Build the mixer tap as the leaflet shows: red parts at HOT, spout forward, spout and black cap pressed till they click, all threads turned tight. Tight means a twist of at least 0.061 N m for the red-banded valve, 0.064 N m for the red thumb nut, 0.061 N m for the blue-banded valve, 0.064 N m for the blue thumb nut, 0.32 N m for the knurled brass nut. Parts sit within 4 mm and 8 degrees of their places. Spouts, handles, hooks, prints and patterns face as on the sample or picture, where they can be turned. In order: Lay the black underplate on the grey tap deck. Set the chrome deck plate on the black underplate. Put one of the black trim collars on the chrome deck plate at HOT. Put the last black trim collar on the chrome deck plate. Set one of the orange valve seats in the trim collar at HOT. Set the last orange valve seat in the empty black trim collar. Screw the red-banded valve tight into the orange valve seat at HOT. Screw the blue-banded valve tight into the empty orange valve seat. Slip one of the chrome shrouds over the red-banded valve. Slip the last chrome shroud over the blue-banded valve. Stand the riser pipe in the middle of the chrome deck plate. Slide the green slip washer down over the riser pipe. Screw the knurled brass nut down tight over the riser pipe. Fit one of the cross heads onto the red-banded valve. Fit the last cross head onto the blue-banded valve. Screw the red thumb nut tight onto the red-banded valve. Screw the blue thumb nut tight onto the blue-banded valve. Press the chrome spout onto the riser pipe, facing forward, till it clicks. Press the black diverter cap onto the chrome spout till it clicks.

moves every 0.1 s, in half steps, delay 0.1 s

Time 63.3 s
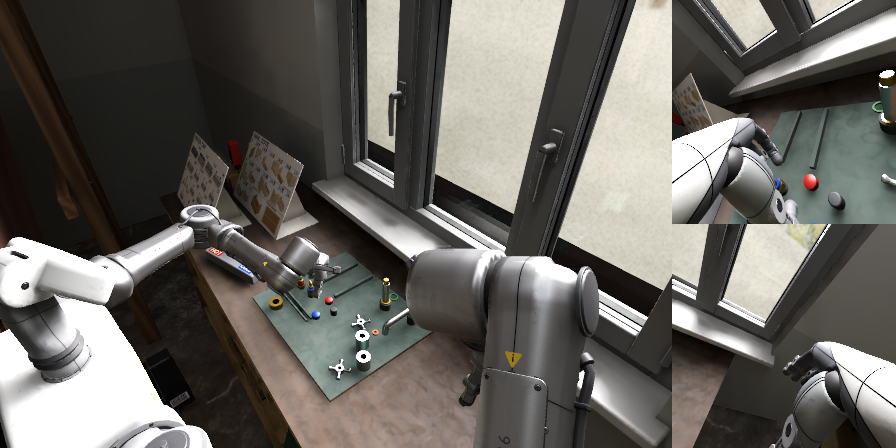C535 R548618328500600501596500527104t509490633i525612635m507613635r489613631e504608246 L483704460500600500487500401030t514481622i517417623m507453580r489456571e401654478

L579488429500480500500e612426437
Re505504506 L579488429499478498500e608426426
L580492431499478498500e602430413
L570508438499482498500e587450414
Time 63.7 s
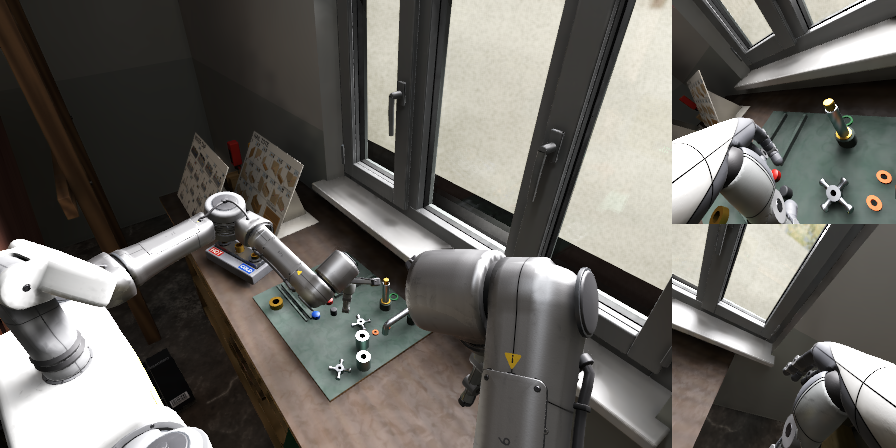C535 R548618328500600501596500527104t509490633i525612635m507613635r489613631e504608247 L503703443499600500505500400030t514481622i517417623m507453580r489456571e425638462

L555540450499486498500e568500426
L536556469499492498500e544534449
L515554486499496498500e521540471
L503534496
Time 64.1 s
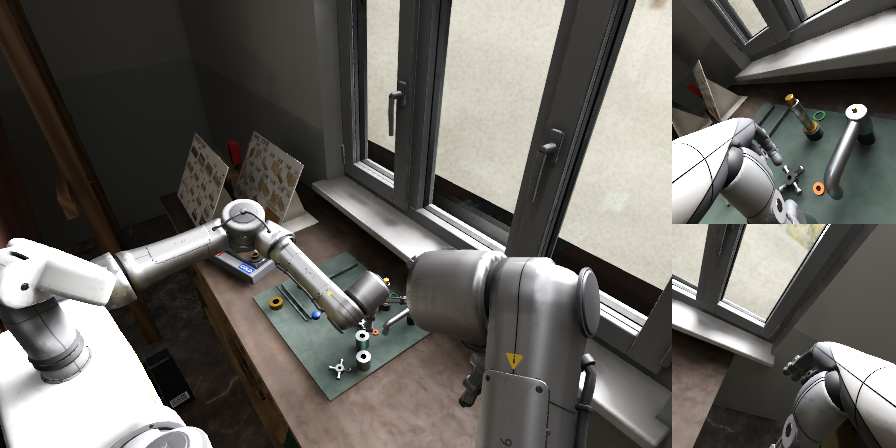C535 R548618328500600501596500527104t509490633i525612635m507613635r489613631e504608247 L510713437500600500511500401030t514481622i517417623m507453580r489456571e435640450

L497514499
hold
hold
hold
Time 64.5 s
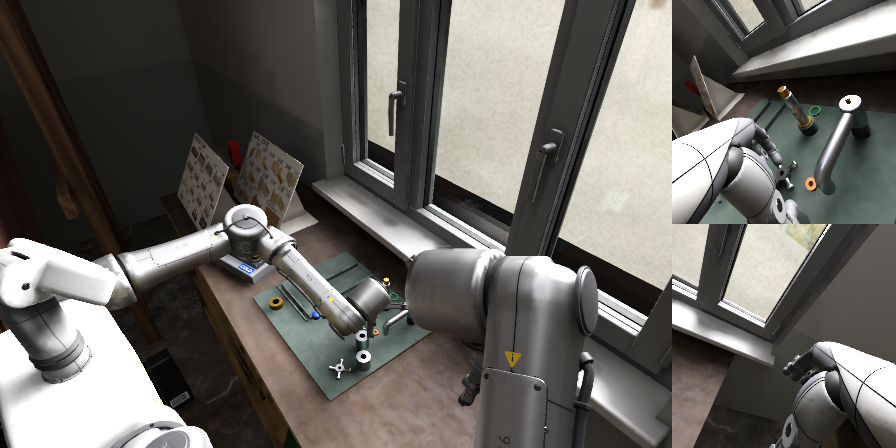C535 R548618328500600501596500527104t509490633i525612635m507613635r489613631e504608246 L510715437500600500511500401030t514481622i517417623m507453580r489456571e435642450

hold
hold
L494498501
hold
hold
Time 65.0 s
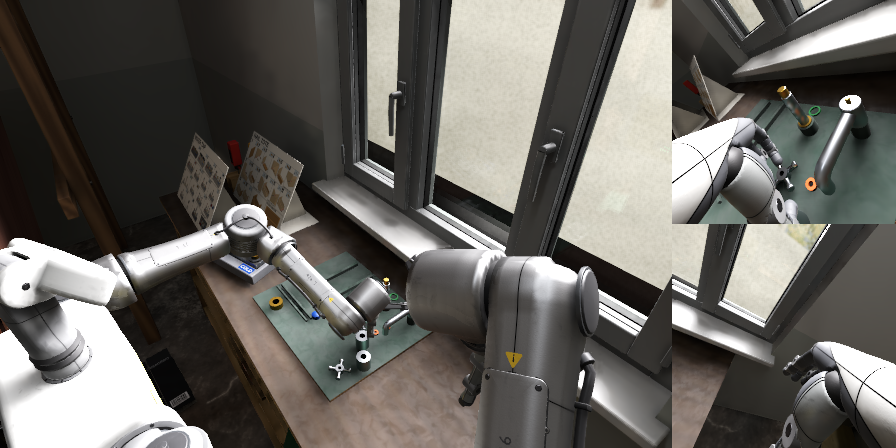C535 R548618328500600501596500527104t509490633i525612635m507613635r489613631e504608246 L510715437500600500511500401030t514481622i517417623m507453580r489456571e435642450

L498498501
Lt500497500i500504500
Lt501493500i500507500
Lt502490500i501510500
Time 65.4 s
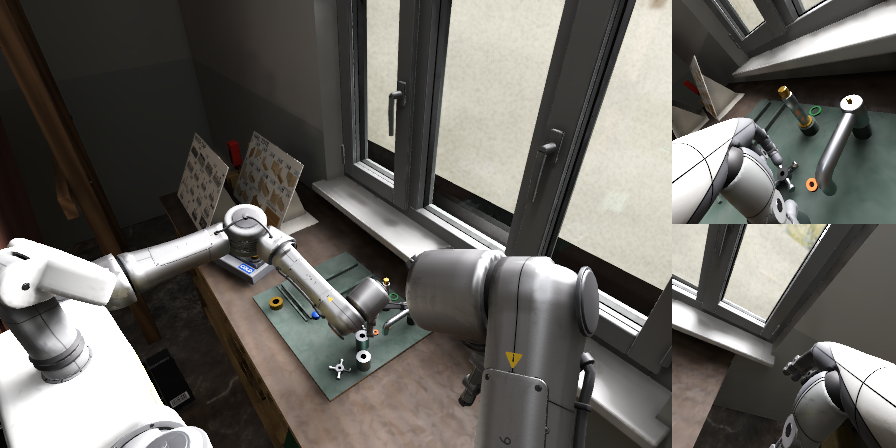C535 R548618328500600501596500527104t509490633i525612635m507613635r489613631e504608246 L510715437500600500511500401027t515480622i517420623m507453580r489456571e435642450

Lt501491500i501511500
Lt501495500i501505500
Lt501496500i501504500
Lt500499500i500501500
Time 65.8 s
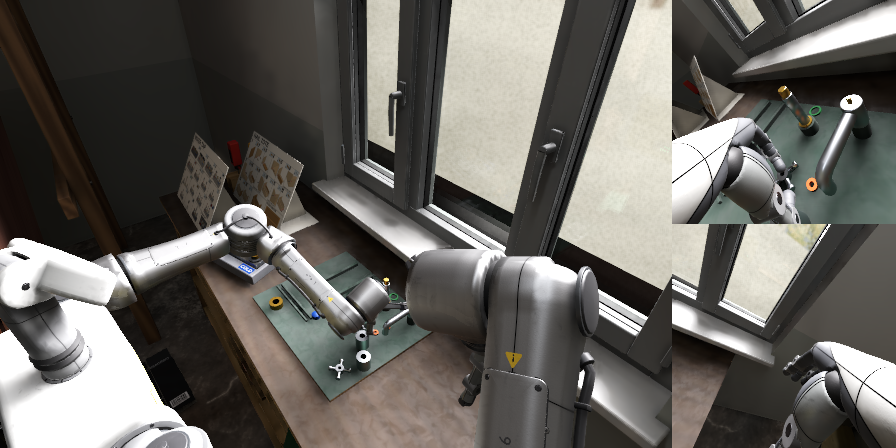C535 R548618328500600501596500527104t509490633i525612635m507613635r489613631e504608246 L510715437500600500511500401010t517468622i518431623m507453580r489457571e435642450

Lt500496499i500504499m500500499r500500499
Lt500498500i500501500m500500501r500500501
Lt500498500i500501500r501500500
Lt500496499i500504499m500500499r500500499
Lt500499500i500500501m499500500r500501500
Li500499500r500500501
Lt500502501m500500501r500500501
hold
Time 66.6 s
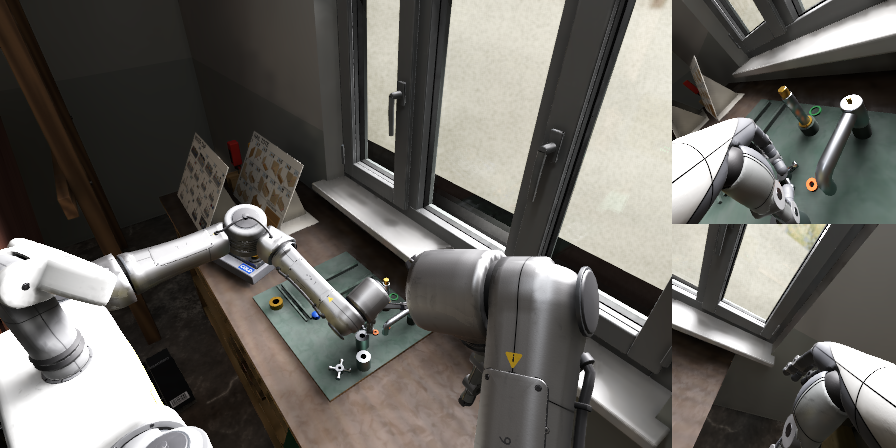C535 R548618328500600501596500527104t509490633i525612635m507613635r489613631e504608246 L510715437500600500511500401007t517466622i518432623m506453580r489457572e435642450

L507506501
L519518502
L523526502
L516530501
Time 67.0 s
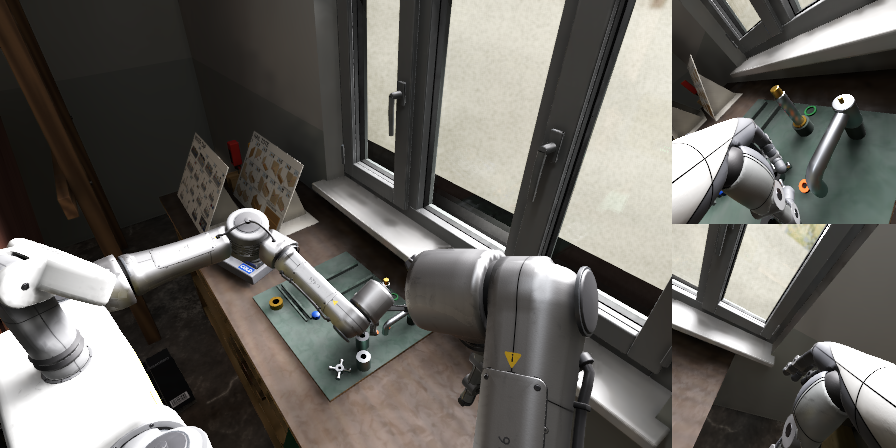C535 R548618328500600501596500527104t509490633i525612635m507613635r489613631e504608246 L514719438500600500511500401008t517467622i518432623m507453580r489457572e437645447

L507532501
L501530502
L498518501
hold
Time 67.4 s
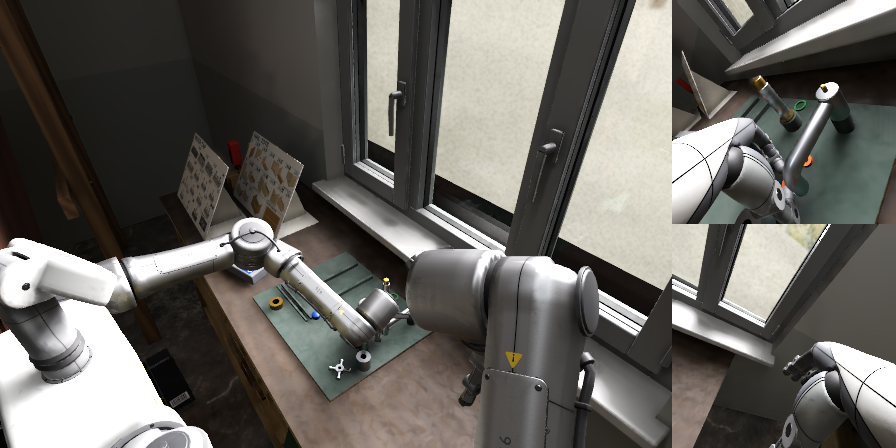C535 R548618328500600501596500527104t509490633i525612635m507613635r489613631e504608247 L515725438500600500511500401008t517467622i518432623m507453580r489457572e438649445

L497500499
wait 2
L496500500
L496502500
hold
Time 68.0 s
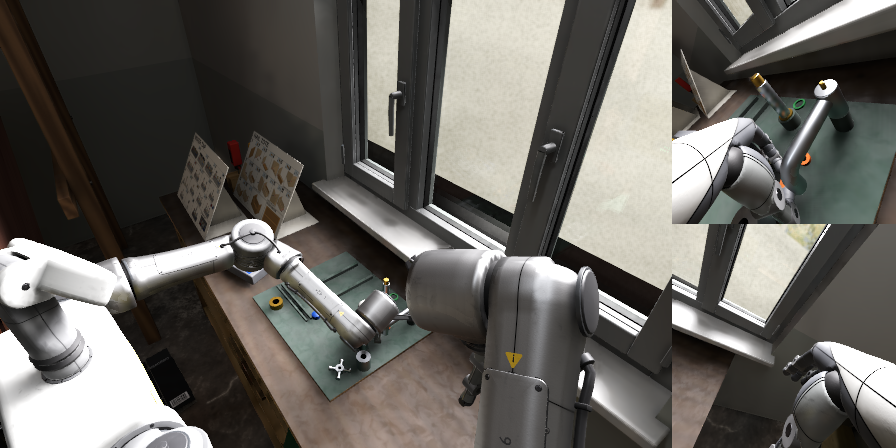C535 R548618328500600501596500527104t509490633i525612635m507613635r489613631e504608246 L515725438500600500511500401008t517467622i518432623m507453580r489457572e438650445

L498500501
Li500500501
hold
Lt500499500
L497498499t501496500i500503501
L497496499t501495500i500505500
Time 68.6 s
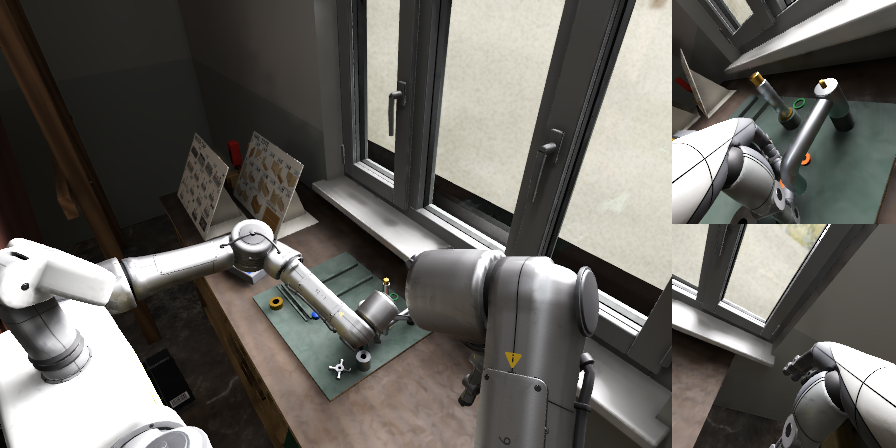C535 R548618328500600501596500527104t509490633i525612635m507613635r489613631e504608247 L515725438500600500511500401006t517466623i518432624m507453580r489457572e438650445

L497496499t501495500
Lt501494500i501506500
Lt500497499i500503499r500500499
Lt500495498i501505497m500500497r500500497
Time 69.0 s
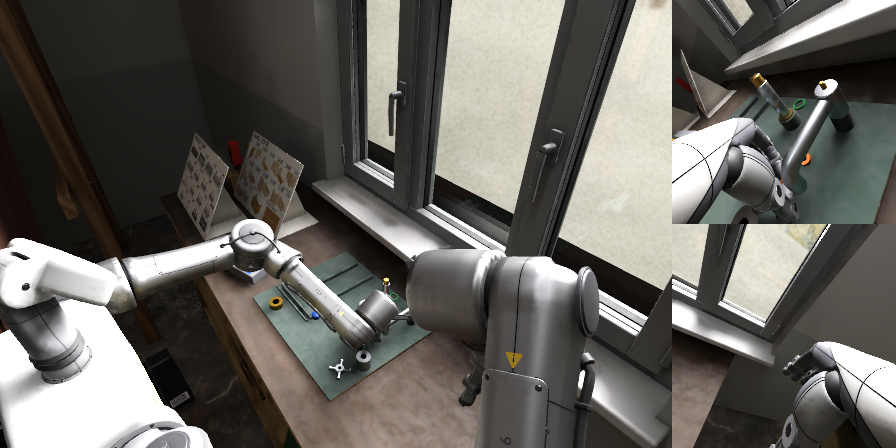C535 R548618328500600501596500527104t509490633i525612635m507613635r489613631e504608247 L515725438500600500511500401001t518462623i519436625m507453580r489457571e438649445

hold
L497492499t501494498i501506498m500500496r500500497
L497480499t501495499i501505499m500500497r500500497
L498464501m500500497e505474497
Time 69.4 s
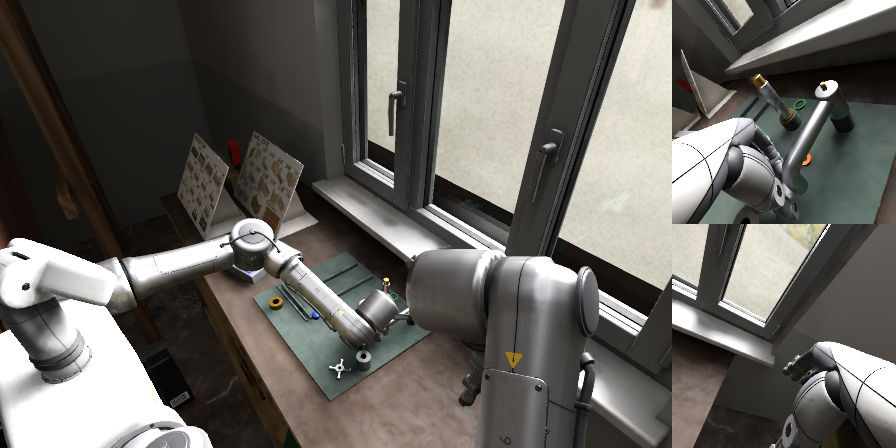C535 R548618328500600501596500527104t509490633i525612635m507613635r489613631e504608247 L515722438500600500511500401001t518462623i519436625m507453575r489457567e438648446

L496448502m500499498r500499498
L482440509500502500500
L460446522500506500500
L437460540500508500500
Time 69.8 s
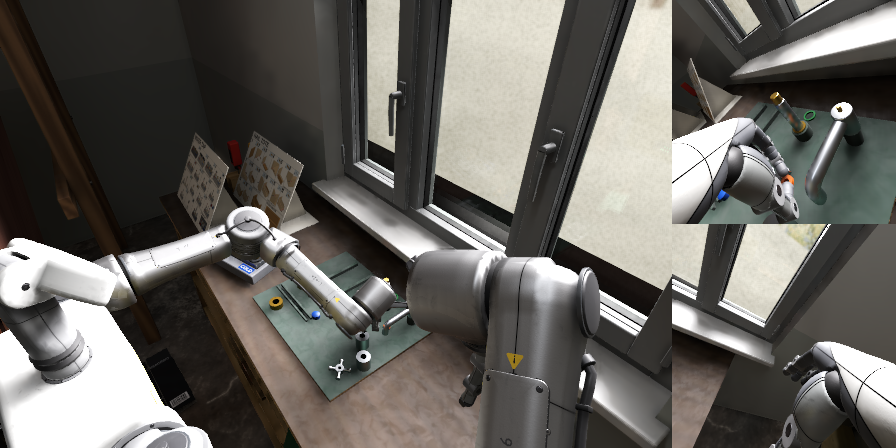C535 R548618328499600501596500527104t509490633i525612635m507613635r489613631e504607246 L510711441501600500508500400001t518462623i519436625m507452574r489456565e434640451

L418478550500510500500
L407490555499512503500e422478577
L405492556499512503500t501495498i501506497m500500499r500499499e416480573
L405492556500512500500t501494498m500500498r500499498e414484565
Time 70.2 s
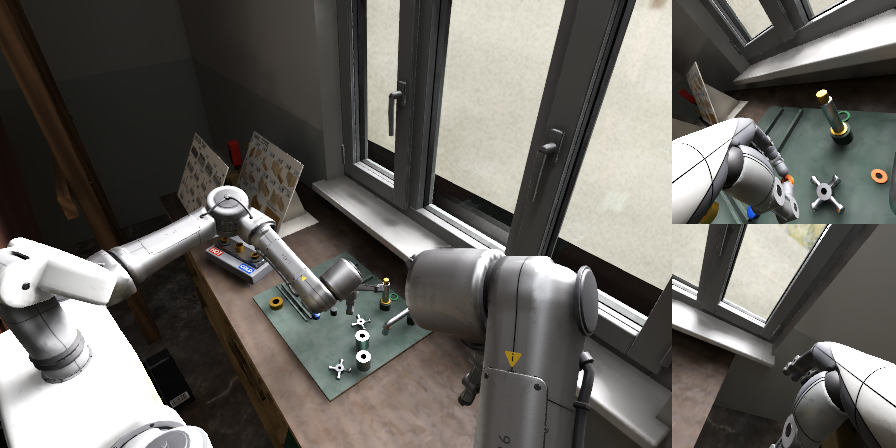C535 R548618328500600501596500527104t509490633i525612635m507613635r489613631e504607246 L493709452500600500500500400001t518462623i519436625m507452573r489455565e417635468

L405492556500512500500i501507497r500499498e411480558
L405494556499512503500m500500498r500500498
L407492555499512503500m500500498
L408494557498512501500r500500499
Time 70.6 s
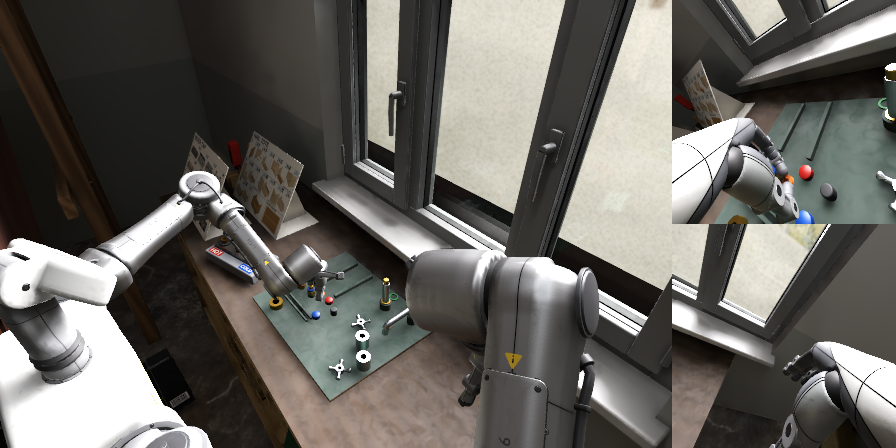C535 R548618328499600501596500527104t509490633i525612635m507613635r489613631e504608246 L473707464500600500491500400001t518462623i519436625m507452571r489455563e396631481

L409494559500512500500e393486536
L411494563501512502500e393482527
L416492564501512502500e394484520
L418492568498512501500e384486513
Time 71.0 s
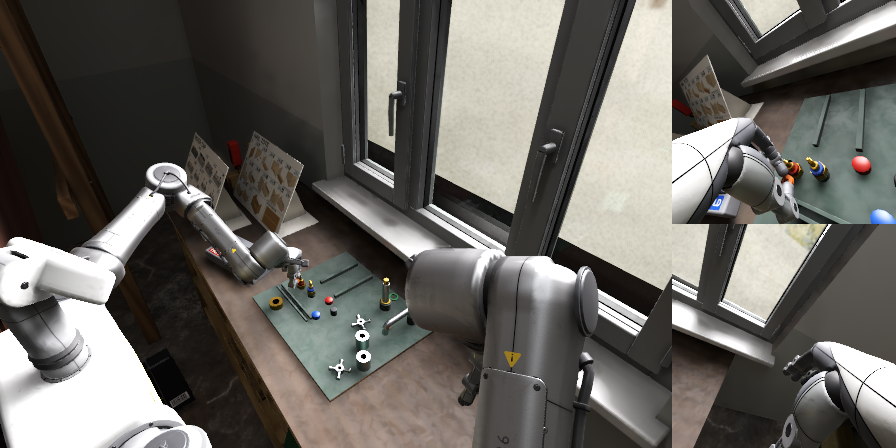C535 R548618328500600501596500527104t509490633i525612635m507613635r489613631e504607246 L452705479500600500480500402001t518462623i519436625m507452570r489455562e371628487

L417492571498512501500e382484505
L417494571500510500500e389490497
L419490571500512500500e394488490
L419492572500512500500e398488484
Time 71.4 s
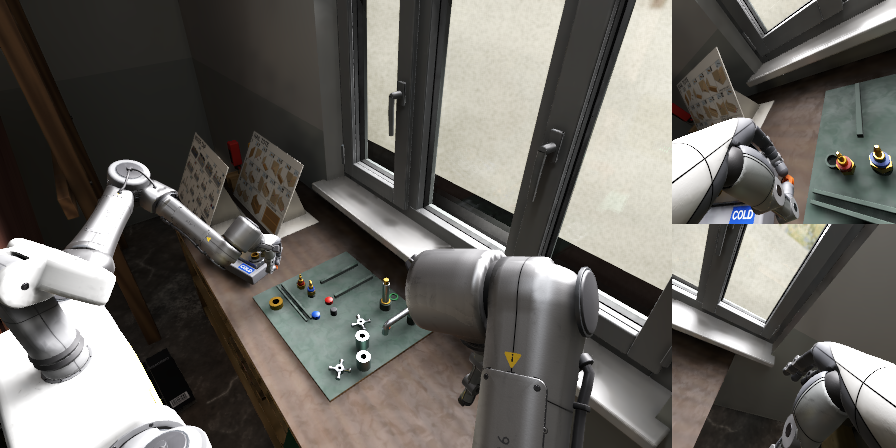C535 R548618328500600501596500527104t509490633i525612635m507613635r489613631e504608246 L436704493500600500472500404001t518462623i519436625m507452570r489455562e346625487

L419492571502512499500e402486478
L419492571502512499500
L419492571500512500500
L419492571499512498500
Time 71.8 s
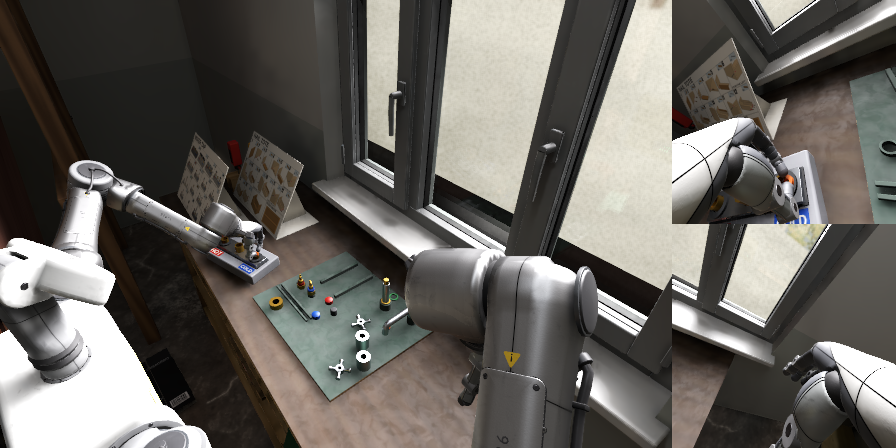C535 R548618328500600501596500527104t509490633i525612635m507613635r489613631e504608246 L417703511500600500462500407001t518462623i519436625m507452570r489455562e325622481

L419490571499512498500
L419492571500512500500
L421492571502512499500
L423492570502512499500
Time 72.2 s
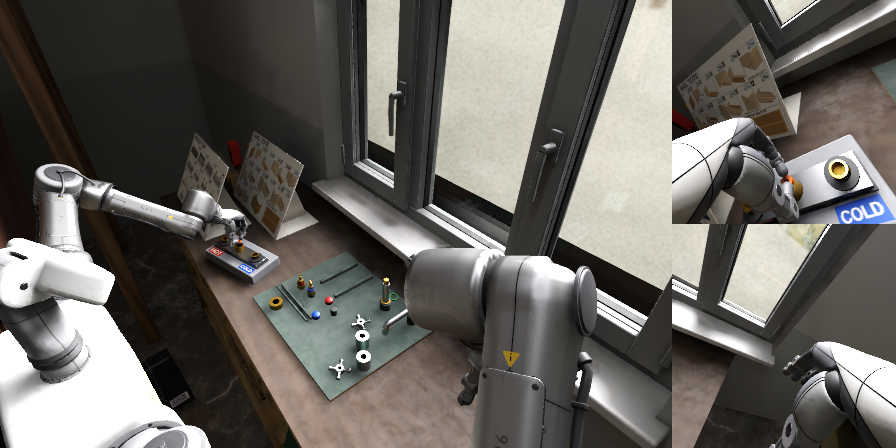C535 R548618328500600501596500527104t509490633i525612635m507613635r489613631e504608246 L402702525500600500455500411001t518462623i519436625m507452570r489455562e310620473

L424492567500510500500
L439500553500508500500
L462514532500506500500
L480516514
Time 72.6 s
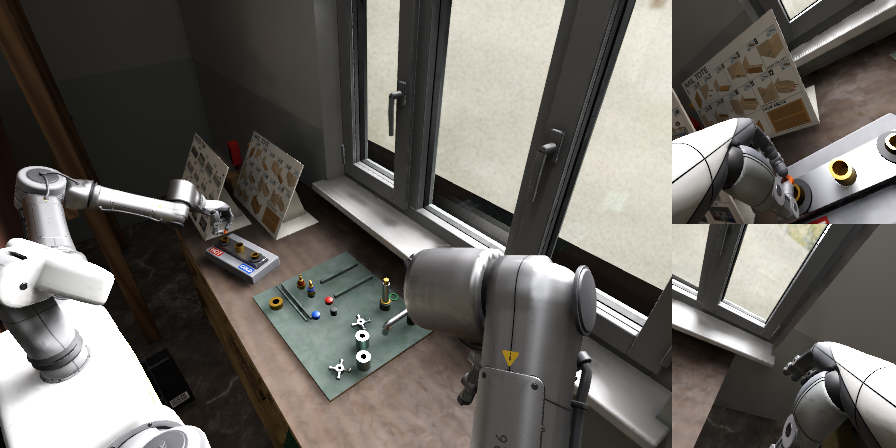C535 R547617328500600501596500527104t509490633i525612635m507613635r489613631e504608247 L388703537500600499448499414001t518462623i519436625m507452570r489455562e305619470

L493506504
Li501506497
Lt501496498i501505498m500500501r500500501
Lm500500502r500500502
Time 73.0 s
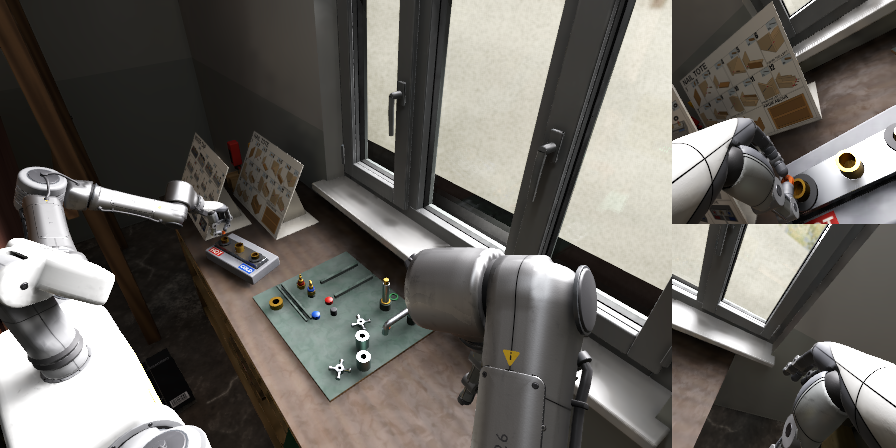C535 R548618328500600501596500527104t509490633i525612635m507613635r489613631e504608247 L388703537500600499449500414001t518462623i519436625m507452570r489455562e305619470

hold
Li500505498m500500502
L503498496
hold
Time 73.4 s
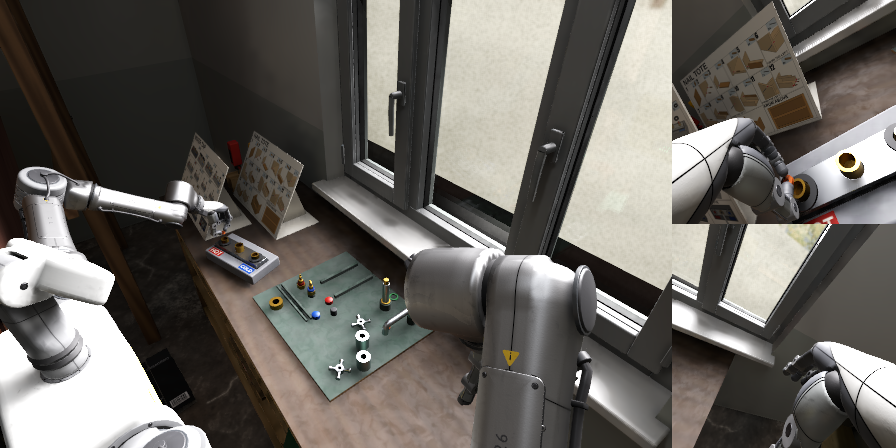C535 R548618328500600501596500527104t509490633i525612635m507613635r489613631e504608247 L388703537500600500449500414001t518462623i518436625m507452573r489455564e305619470

hold
L499500498
L497512499e506496504
L497522499502500499500
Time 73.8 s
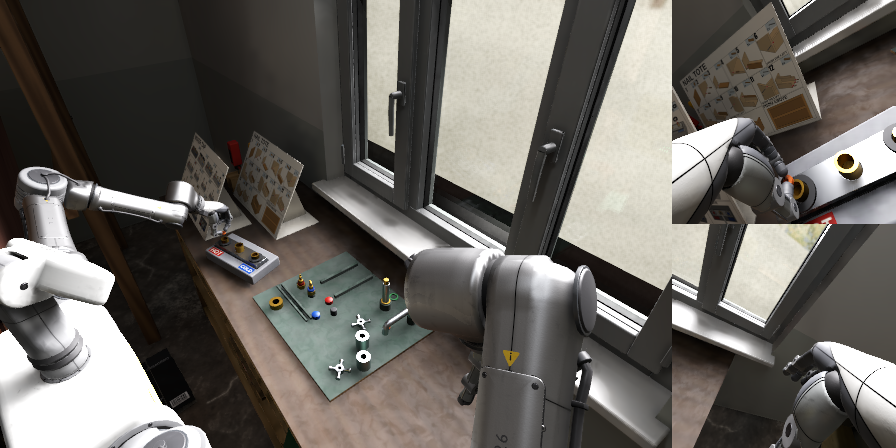C535 R547618328500600501596500527104t509490633i525612635m507613635r489613631e504608247 L388705537500600500448500414001t518462622i518436625m507452573r489455564e306619470

L497522499
L496522497
L499516498
L499508498
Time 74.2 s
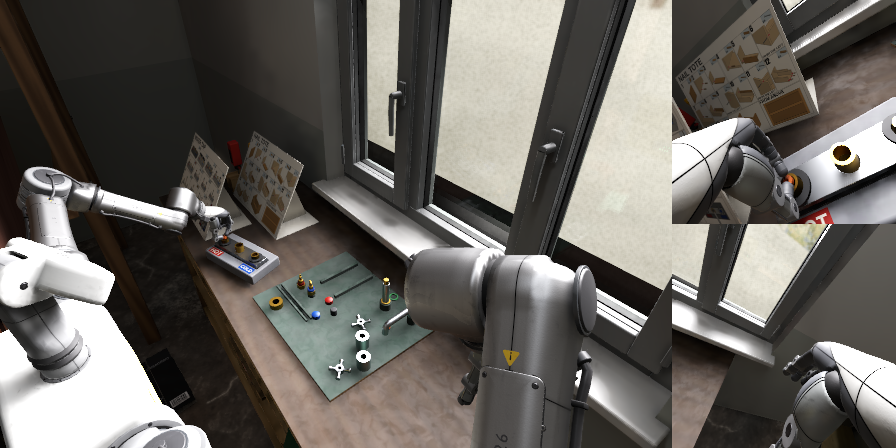C535 R548618328500600501596500527104t509490633i525612635m507613635r489613631e504608246 L388709537500600500449500414001t518462622i518436625m507452573r489455564e307620472

L499502498
hold
hold
Lt500498500i500503499
Lt500499500i500501500
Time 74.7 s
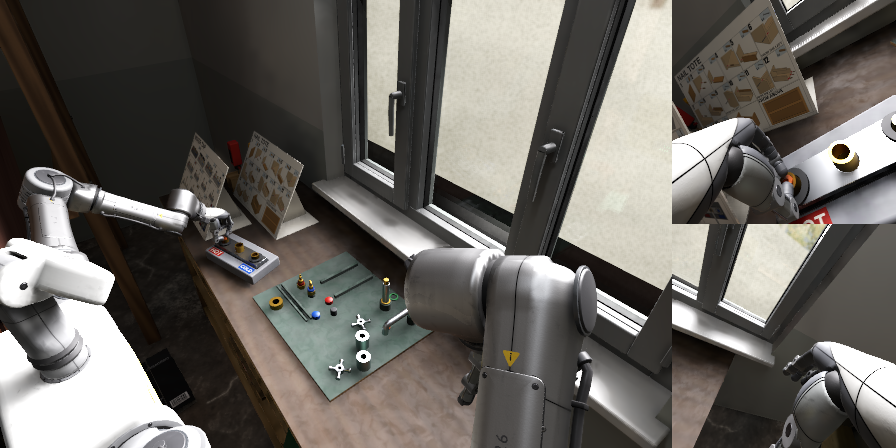C535 R548618328500600501596500527104t509490633i525612635m507613635r489613631e504608246 L388710537500600500449500414001t518462623i518436625m507452573r489455564e307621472

Lt500501500i500499500
hold
Lt500502500i500498500
Lt500502500i500498500
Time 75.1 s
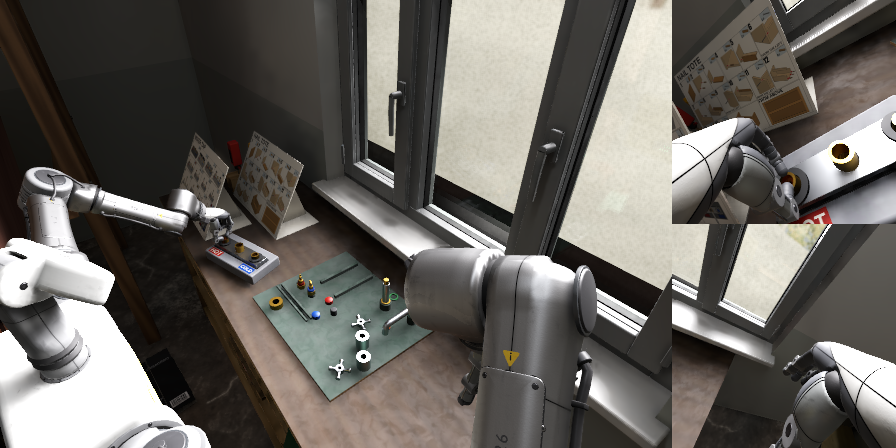C535 R548618328500600501596500527104t509490633i525612635m507613635r489613631e504608247 L388710537500600500449500414003t517463623i519435624m507452573r489455564e307621472

Lt499504500i499494500
Li499494501
Li499494501
Li500499500m500500501r500500501
Li500502499m500501504r500501504
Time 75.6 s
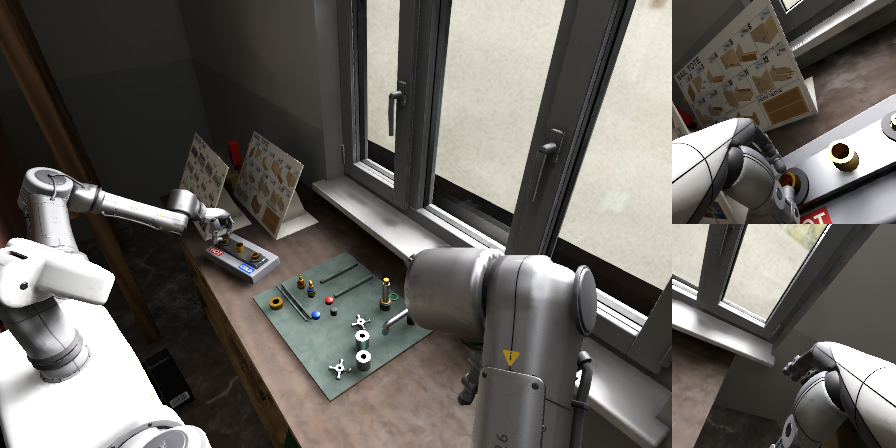C535 R548618328500600501596500527104t509490633i525612635m507613635r489613631e504608247 L388710537500600500449500414010t517466623i518429625m507452573r489455564e307621472

L499496498m500501505r500501505
Li500502499m500500505r500501505
Lr500501503
L497490499m500500502
